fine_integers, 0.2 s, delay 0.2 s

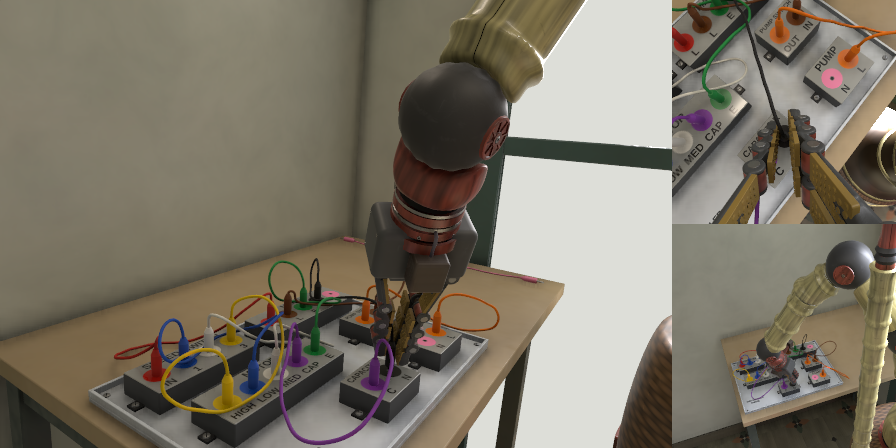R 394 306 70, 33 -30 -90, -64 -76 1, 10. Camera 107 736 316, 65 -73 -22, -74 -67 6
39423,30646,7019,27298,-9931,6338,979

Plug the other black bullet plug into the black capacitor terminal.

39458,30666,6902,27503,-10045,6116,20
